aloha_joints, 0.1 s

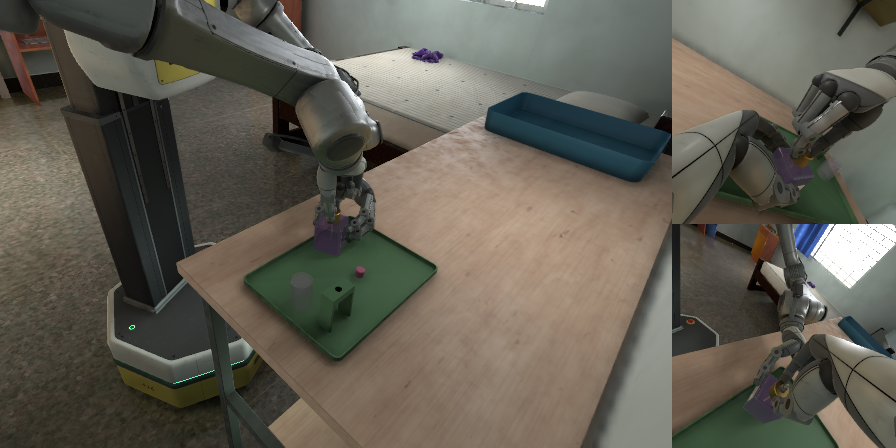R joints 87 70 -99 118 123 -37 -52, 534 -190 89, 0 1 -100, -8 100 1, 9, tips 16 33 133, 17 70 135, 7 48 75, -11 44 66. L joints 41 25 -56 97 -148 24 -87, 537 -179 50, -12 -92 -37, -99 13 0, 47, tips 13 -17 134, 25 -80 136, 7 -79 135, -10 -78 131. Torso joints 683. Camera 702 -732 478, -23 77 -59, 94 34 8
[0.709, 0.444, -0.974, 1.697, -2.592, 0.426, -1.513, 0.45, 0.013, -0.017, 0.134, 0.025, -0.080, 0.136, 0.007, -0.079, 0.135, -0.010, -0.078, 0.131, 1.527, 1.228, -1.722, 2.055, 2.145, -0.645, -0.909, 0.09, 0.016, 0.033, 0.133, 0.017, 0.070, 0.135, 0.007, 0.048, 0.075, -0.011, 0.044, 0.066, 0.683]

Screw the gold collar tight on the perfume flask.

[0.708, 0.445, -0.974, 1.698, -2.592, 0.427, -1.513, 0.31, 0.010, -0.052, 0.125, 0.024, -0.060, 0.131, 0.006, -0.069, 0.132, -0.010, -0.073, 0.130, 1.601, 1.255, -1.860, 2.143, 1.959, -0.461, -0.594, 0.00, 0.017, 0.048, 0.129, 0.020, 0.052, 0.130, 0.007, 0.048, 0.073, -0.011, 0.045, 0.063, 0.683]
